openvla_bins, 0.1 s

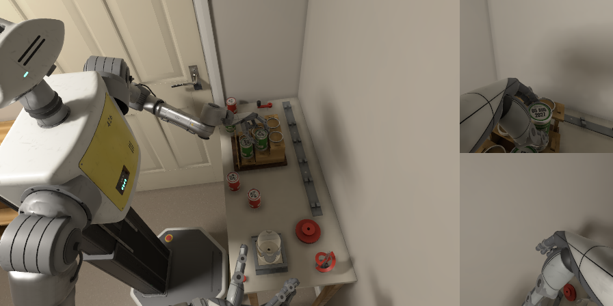R 80 240 598, 53 -72 45, 82 57 -5, 104, tips 9 -10 133, 25 112 135, 7 113 135, -11 113 131. L 130 -75 1207, 59 74 31, -72 66 -22, 52, tips 13 -14 134, 26 -82 136, 7 -81 135, -11 -47 60. Base. Camera 1894, -11 -59 -80

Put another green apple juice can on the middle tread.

128 128 128 128 128 128 255 128 128 128 128 128 128 128 128 128 128 128 128 128 127 126 128 128 128 150 128 130 128 128 124 128 128 124 128 128 129 130 128 128 128
